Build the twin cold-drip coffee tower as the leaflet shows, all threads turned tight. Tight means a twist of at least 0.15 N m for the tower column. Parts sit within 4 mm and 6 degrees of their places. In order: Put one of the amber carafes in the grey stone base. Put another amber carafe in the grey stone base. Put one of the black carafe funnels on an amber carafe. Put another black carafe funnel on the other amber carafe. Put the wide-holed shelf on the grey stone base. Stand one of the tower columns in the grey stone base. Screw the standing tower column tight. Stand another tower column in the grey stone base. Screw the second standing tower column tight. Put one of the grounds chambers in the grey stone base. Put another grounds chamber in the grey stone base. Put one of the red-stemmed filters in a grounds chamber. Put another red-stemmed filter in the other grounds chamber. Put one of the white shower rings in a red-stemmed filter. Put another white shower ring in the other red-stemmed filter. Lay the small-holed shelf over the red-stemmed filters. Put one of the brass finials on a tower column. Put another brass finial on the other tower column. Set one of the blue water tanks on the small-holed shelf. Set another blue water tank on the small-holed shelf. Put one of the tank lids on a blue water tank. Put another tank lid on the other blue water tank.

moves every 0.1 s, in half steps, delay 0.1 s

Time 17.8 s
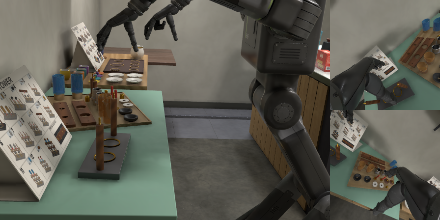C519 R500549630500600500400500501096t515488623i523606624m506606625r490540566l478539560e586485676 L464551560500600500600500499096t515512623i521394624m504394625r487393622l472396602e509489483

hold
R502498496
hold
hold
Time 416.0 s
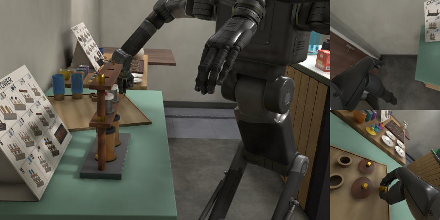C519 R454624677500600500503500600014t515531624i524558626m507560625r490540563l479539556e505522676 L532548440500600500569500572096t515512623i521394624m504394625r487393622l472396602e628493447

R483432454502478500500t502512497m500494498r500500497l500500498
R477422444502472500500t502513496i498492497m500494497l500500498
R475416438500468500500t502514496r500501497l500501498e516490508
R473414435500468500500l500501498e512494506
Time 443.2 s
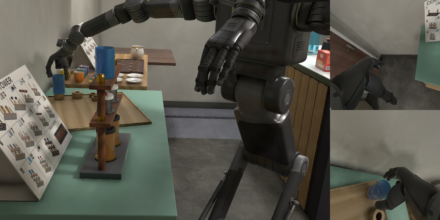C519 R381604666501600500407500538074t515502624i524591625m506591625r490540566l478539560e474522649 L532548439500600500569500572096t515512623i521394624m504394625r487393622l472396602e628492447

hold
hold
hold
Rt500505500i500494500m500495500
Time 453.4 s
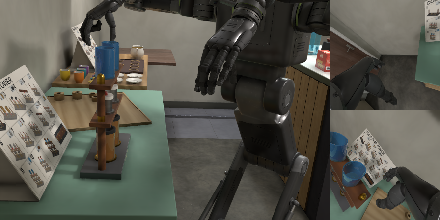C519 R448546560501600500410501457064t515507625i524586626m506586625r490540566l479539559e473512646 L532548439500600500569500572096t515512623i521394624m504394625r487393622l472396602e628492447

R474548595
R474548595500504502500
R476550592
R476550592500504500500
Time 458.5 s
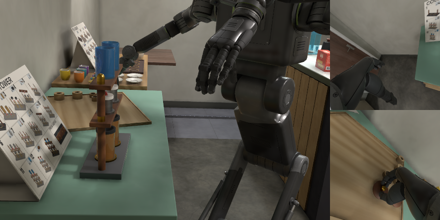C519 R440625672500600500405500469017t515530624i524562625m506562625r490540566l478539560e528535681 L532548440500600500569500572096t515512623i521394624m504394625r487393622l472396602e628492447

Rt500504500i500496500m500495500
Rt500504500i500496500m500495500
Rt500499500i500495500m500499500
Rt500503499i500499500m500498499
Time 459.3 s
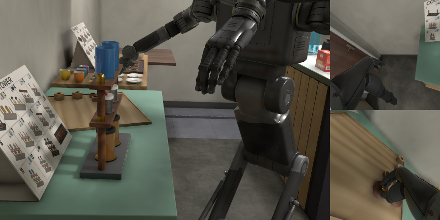C519 R440625672500600500405500469008t515534624i524558626m506557626r490540564l479539558e528535681 L532548440500600500569500572096t515512623i521394624m504394625r487393622l472396602e628492447

R500480498r500500497
R500462496r500500497l501500498
R502454486500498500500i499495499r500500497l500500498
R504452476
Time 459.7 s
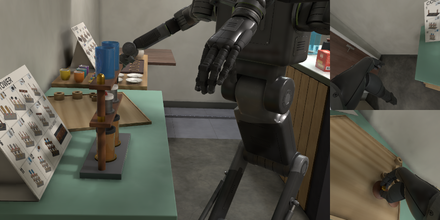C519 R440620671500600500405500469008t515534624i524558625m507557625r490540561l479539555e528532682 L532548440500600500569500572096t515512623i521394624m504394625r487393622l472396602e628492447

R503456468500496500500r500501497l500500498
R503460462
R503462458500496500500
R505464456i499495498m499495498r500501499l500501499
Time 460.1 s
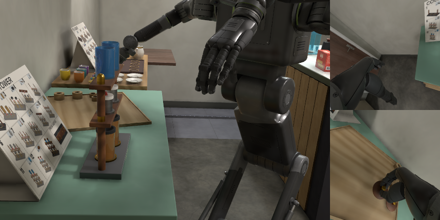C519 R441611665500600500406500467008t515534624i524558626m507557625r490541558l479539553e528523683 L532548440500600500569500573096t515512623i521394624m504394625r487393622l472396602e628492447

R505466456500496500500
R507466456
R507462452500496500500r499501499l500501499
R507458444500496500500
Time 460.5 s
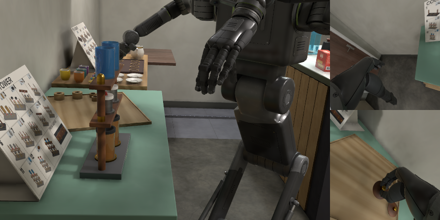C519 R442603655500600500407500464008t515534624i524557625m506557625r490541557l479540552e527514683 L532548440500600500569500572096t515512623i521394624m504394625r487393622l472396602e628492447

R509448430500496500500
R510438418500494500500
R510432412500492500500t501511497r500501499l500501500e504494500
R512432410500492498500t501512496i499495498m500494498e498500500
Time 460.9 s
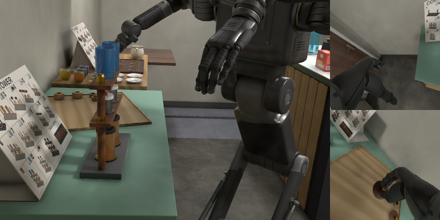C519 R444592640500600500408500461008t515534624i524557625m506557625r490542556l478541551e527508683 L532548440500600500569500572096t515512623i521394624m504394625r487393622l472396602e628492447

R512432410498494498500t501514495i499494497m500493497
R510432408498494500500
R510434410500492500500i498493498
R512432412500492500500
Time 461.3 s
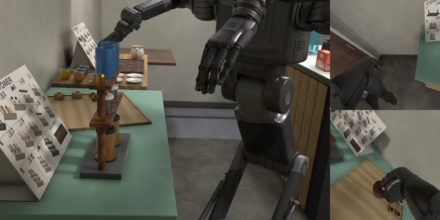C519 R446577621500600500410500456007t515535624i524557625m506557626r490543556l478542551e525508683 L532548439500600500569500572096t515512623i521394624m504394625r487393622l472396602e628492447

R512432410500494500500e456508489
R512432410500494500500e444514481
R510432410500492500500
R512432412500492498500
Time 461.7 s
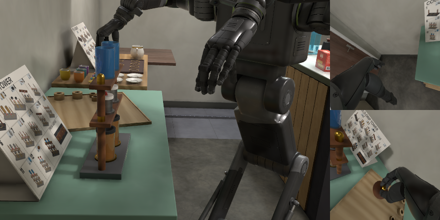C519 R449563602499600500413500452007t515535624i524558626m506557626r490543556l478542551e515509680 L532548439500600500569500572096t515512623i521394624m504394625r487393622l472396602e628492447

R512430410500492498500
R512432410500492500500
R510432408500492500500
R512432410500494500500
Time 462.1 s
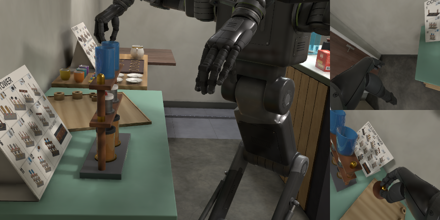C519 R451548583500600500415500447007t515535624i524558626m506557626r490543556l478542551e499510672 L532548439500600500569500573096t515512623i521394624m504394625r487393622l472396602e628492447

R512432410500494500500
R512432410500492500500
R512438406500492500500e422498401
R514444404500494500500e430488395
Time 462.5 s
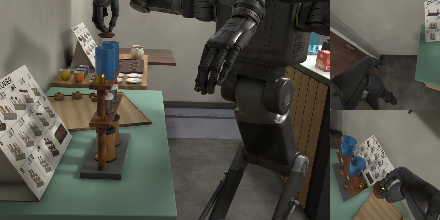C519 R454534563500600500418500442007t515535624i524558626m506557626r490543556l478542551e479513655 L532548439500600500569500573096t515512623i521394624m504394625r487393622l472396602e628492447

R516454398500494500500
R516466396500492500500
R516480394500492502500t500513496
R516492394500492502500
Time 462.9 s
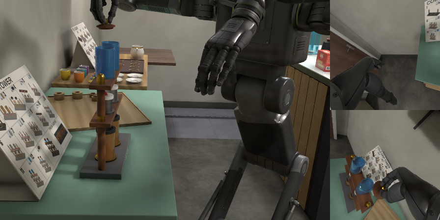C519 R457525541501600500422501438007t515535624i524558626m506557626r490543556l478542551e465510631 L532548439500600500569500572096t515512623i521394624m504394625r487393622l472396602e628492447

R518504392498492500500
R516510394498494500500
R514514406498494502500e494498418
R513514424498494502500e499498436
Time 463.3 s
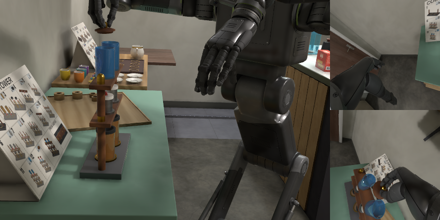C519 R460527518500600501425501434007t515535624i524558626m506557626r490543556l478542551e460509607 L532548439500600500569500572096t515512623i521394624m504394625r487393622l472396602e628492447

R509518448e501506454
R505526470e501510472
R504526488e500514490
R502512498e500504500
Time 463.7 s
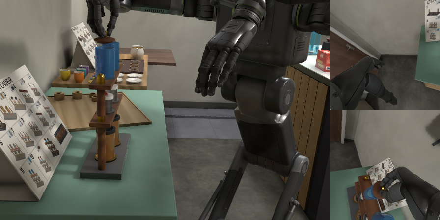C519 R461532507500600500426500432007t515535624i524558626m506557626r490543556l478542551e460510597 L532548439500600500569500572096t515512623i521394624m504394625r487393622l472396602e628492447

R502506502
R500500502500498500500
hold
R502498502500500500500
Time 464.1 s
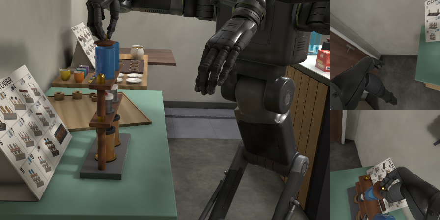C519 R461534507500600500427500432007t515535624i524558626m506557626r490543556l478542551e460511597 L532548439500600500569500573096t515512623i521394624m504394625r487393622l472396602e628492447

hold
hold
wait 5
R502498506
hold
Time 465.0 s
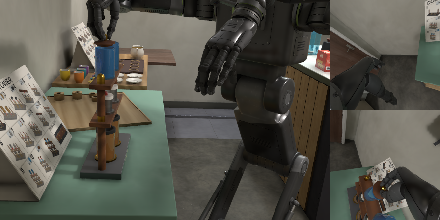C519 R461534507500600500427500432007t515535624i524558626m506557626r490543556l478542551e460511597 L532548439500600500569500572096t515512623i521394624m504394625r487393622l472396602e628492447

hold
hold
R504502504498500498500t499512496i499492497
R504508506496500498500
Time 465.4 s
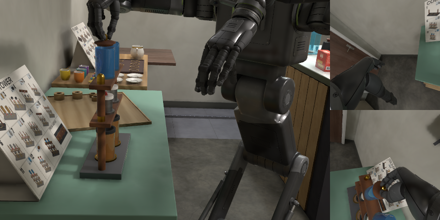C519 R461534508500600500427500432007t515535624i524558626m506557626r490543556l478542551e460511597 L532548439500600500569500572096t515512623i521394624m504394625r487393622l472396602e628492447

R502512506
R502512504
R502512502
R502508500
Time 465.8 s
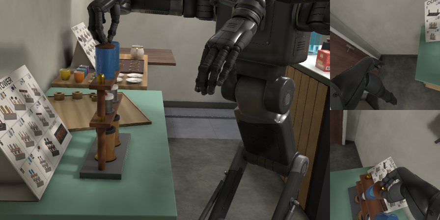C519 R462537508501600498427499432007t514535624i524557625m506557626r490543556l478542551e460512599 L532548439500600500569500572096t515512623i521394624m504394625r487393622l472396602e628492447

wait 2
R502502502t501510497i498496498m500494497
Rt500503499i499499499m500498499
Rt500499500i500501500m500501500
Rt500499500i501501500m500501500
Rt500498500i501502500m500502500
R502496502t500498500i500502500m500503500
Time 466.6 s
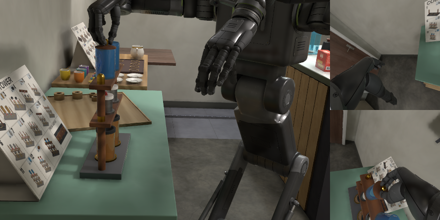C519 R462537508501600498427499432010t514532624i524558625m506557625r490543556l478542551e460513599 L532548439500600500569500572096t515512623i521394624m504394625r487393622l472396602e628492447

R502482502t500495500i500506500m500509501r500499501l500499501
R502464502t501491500i499511500m500514500r500499502l500500503
R502454506t501493500m500510500r500498506l500499504
R500456510500502500500m500504500r500499504l501498506
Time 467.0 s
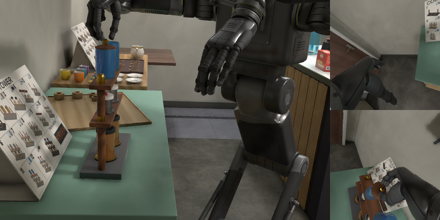C519 R462533508501600498427499432027t514526624i524567625m506569625r490542558l478541553e460512599 L532548439500600500569500572096t515512623i521394624m504394625r487393622l472396602e628492447

R498472520500504500500
R497486530500504500500r500498503l501500502
R497494534500504500500l501500502
R497496536r500499503
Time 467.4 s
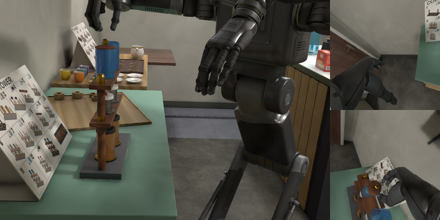C519 R461528513501600498425499434032t515523624i524570625m506570625r490539563l478540558e460509601 L532548439500600500569500572096t515512623i521394624m504394625r487393622l472396602e628492447

R497498534500502500500
R497498534500504500500r500501501
R497498534r500501501
R497498532500502500500r500501501
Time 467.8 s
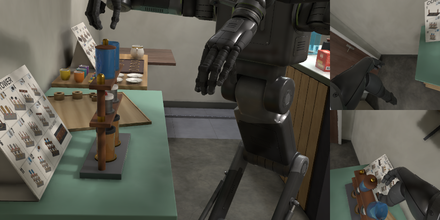C519 R460528520501600498423499436032t515523624i524570625m506570625r490539565l479539559e460510607 L532548439500600500569500573096t515512623i521394624m504394625r487393622l472396602e628492447

R497498532500504500500
R497500534
R497500534502502500500
R497500536502504500500
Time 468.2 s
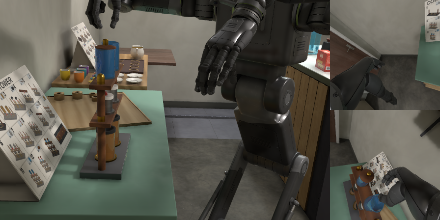C519 R459528527501600498422499437032t515523624i524570625m506570625r490540566l479540559e461510614 L532548439500600500569500572096t515512623i521394624m504394625r487393622l472396602e628492447

R495498548500506500500
R493500566500506500500
R490500588500508500500
R486500604500508500500
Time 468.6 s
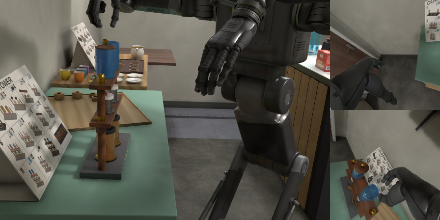C519 R457529539501600498419500441032t515523624i524570625m506570625r490540566l479540559e463511624 L532548439500600500569500572096t515512623i521394624m504394625r487393622l472396602e628492447

R484500610500510500500
R486502612502510500500
R486502610502510500500
R486502610502510500500
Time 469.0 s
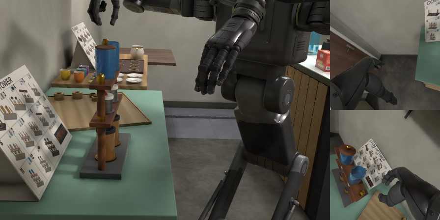C519 R453529563500600499415499447032t515523624i524570625m506570625r490540566l479540559e473512646 L532548439500600500569500572096t515512623i521394624m504394625r487393622l472396602e628492447

R486504608500510500500
R486508608500510500500e588504582
R486516606502512500500e585510566
R484524604500512500500
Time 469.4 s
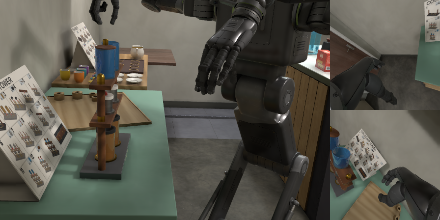C519 R450531586500600499411499454032t515523624i524570625m506570625r490540566l479540559e491512667 L532548439500600500569500572096t515512623i521394624m504394625r487393622l472396602e628492447

R486536600500510500500
R486546596502510500500
R488556590502512500500
R488564586500512500500e574514525
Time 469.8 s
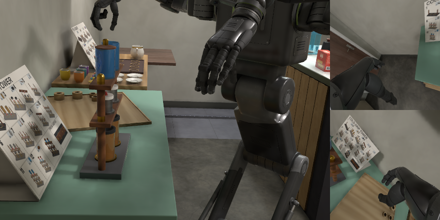C519 R446540608500600499408500461032t515523624i524570625m506570625r490540566l479540559e511513679 L532548439500600500569500572096t515512623i521394624m504394625r487393622l472396602e628492447

R488568584500510500500
R488570580500510500500
R488572580502512500500
R490572580502510500500
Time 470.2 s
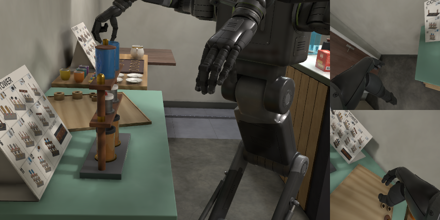C519 R443555627501600499405500469032t515523624i524570625m506570625r490540566l479540559e526515683 L532548440500600500569500572096t515512623i521394624m504394625r487393622l472396602e628492447

R490570580502510502500e536516505
R488570580502510502500e530522503 Le500500500
R487570578500510500500e522520502
R488570580500512500500e514516500
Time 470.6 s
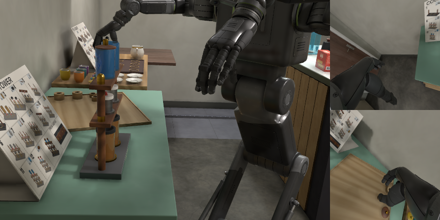C519 R440571645500600499403500476032t515523624i524570625m506570625r490540566l479540559e534518684 L532547440500600500569500572096t515512623i521394624m504394625r487393622l472396602e628493447

R488572580502512502500e512520500
R487568578502510502500e504522498
R490570580502510500500e496528496
R487570578500510500500
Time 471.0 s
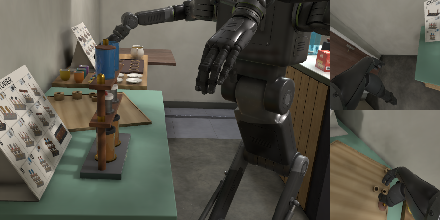C519 R438587663500600499401500484032t515523624i524570625m506570625r490540566l479540559e536523684 L532547440500600500569500572096t515512623i521394624m504394625r487393622l472396602e628492447

R487572578502510500500
R487570578502510502500
R489564572502510502500
R491558564502510502500
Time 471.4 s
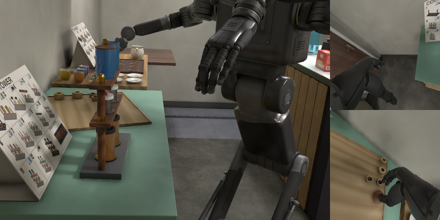C519 R435603680500600500400500491032t515523624i524570625m506570625r490540566l479540559e533529683 L532548440500600500569500572096t515512623i521394624m504394625r487393622l472396602e628492447

R493550542
R496542520500504500500
R498528506
R500514500
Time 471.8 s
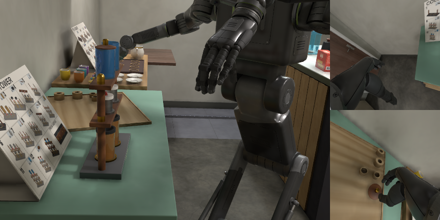C519 R434614689500600499400500495032t515523624i524570625m506570625r490540566l479540559e529537680 L532548440500600500569500572096t515512623i521394624m504394625r487393622l472396602e628492447

R500504498
R500500498502500500500
R500498498
hold
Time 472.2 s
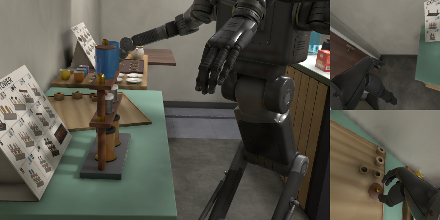C519 R434616689500600500400500495032t515523624i524570625m506570625r490540566l479540559e528538680 L532548440500600500569500573096t515512623i521394624m504394625r487393622l472396602e628492447

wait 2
R500496496
R500496494
hold
R500498496
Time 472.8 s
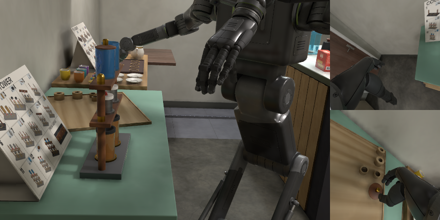C519 R434616688500600500400500495032t515523624i524570625m506570625r490540566l479540559e528538680 L532548440500600500569500572096t515512623i521394624m504394625r487393622l472396602e628492447

hold
hold
R500512498
R498526498
R498532498
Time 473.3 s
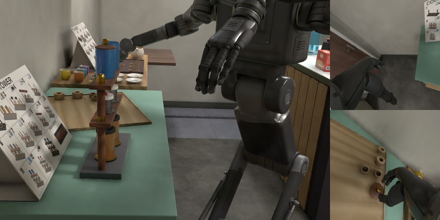C519 R434618688500600500400500495032t515523624i524570625m506570625r490540566l479540559e528538680 L532548440500600500569500572096t515512623i521394624m504394625r487393622l472396602e628492447

R500532498
R500524498
R500512498
R502504496
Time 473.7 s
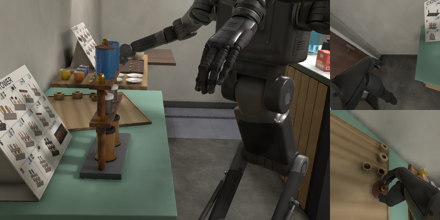C519 R433624688500600500400500495032t515523624i524570625m506570625r490540566l479540559e526543678 L532548440500600500569500572096t515512623i521394624m504394625r487393622l472396602e628492447

hold
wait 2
Rt500505500i500497500m500495500
hold
Ri500497500m500495500
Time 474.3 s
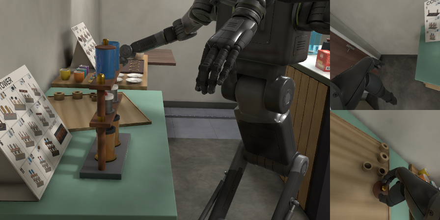C519 R433625688500600500400500495030t515524624i524569625m506569625r490540566l479540559e526543678 L532548440500600500569500573096t515512623i521394624m504394625r487393622l472396602e628492447

R500498498t500504500i500497500m500495500
Rt500504500i500497500m500495500
Rt500504500i500497501m500495500
Rt500504500i500497501m500495500
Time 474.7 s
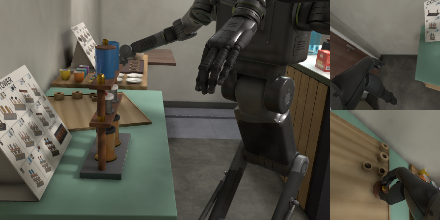C519 R433625688500600500400500495019t515530624i524565625m506562625r490540566l479540559e526544678 L532548440500600500569500572096t515512623i521394624m504394625r487393622l472396602e628492447

Rt500504500i500496500m500495500
Rt500504500i500494500m500495500
Rt500499500i500494500m500500499
Ri500494500
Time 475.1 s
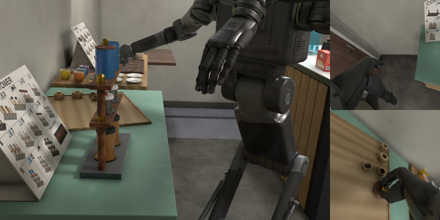C519 R433625688500600500400500495011t515533625i524561626m506558626r490540566l479540559e526544678 L532548440500600500569500572096t515512623i521394624m504394625r487393622l472396602e628492447

R500498498i500493499
Rt500507499i499498499m500497500
Rt501513496i499497498m500494498r500500498l500500498
Rt502518494i498495497m500492497r500500497
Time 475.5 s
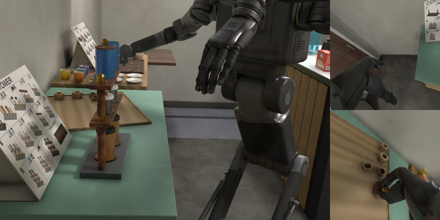C519 R433625688500600500400500495010t515531625i524555626m506558625r490540566l479540559e526544678 L532548440500600500569500572096t515512623i521394624m504394625r487393622l472396602e628492447

Rt502514496i499494498m500494498r500500497l501500497
R500488498t501509497m500495498r500500497
R500470498500498500500r500500497l501501498
R502456492500496500500r500500497l500500498
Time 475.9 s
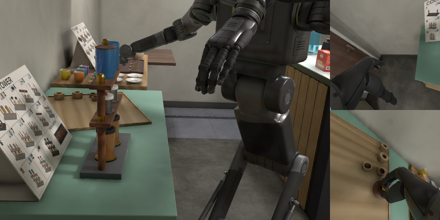C519 R433624688500600500400500495007t515535624i524557626m506557625r490540562l479540556e526543678 L532548440500600500569500572096t515512623i521394624m504394625r487393622l472396602e628492447

R504450482500496500500r500500497l500500498
R505452472500494500500
R507458464500492500500i498495498r500501498l500501498
R507462458500492500500e514482508
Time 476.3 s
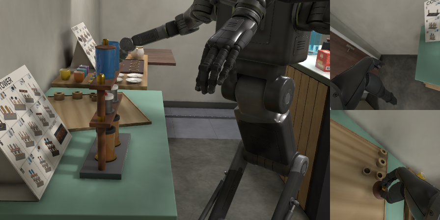C519 R434615685500600500400500492008t515534624i524557626m506556625r490540559l479540554e529537680 L532548440500600500569500572096t515512623i521394624m504394625r487393622l472396602e628492447

R507464456500492500500
R507464456500492500500r500501499l500501498
R507466456500494500500
R507462452500492500500
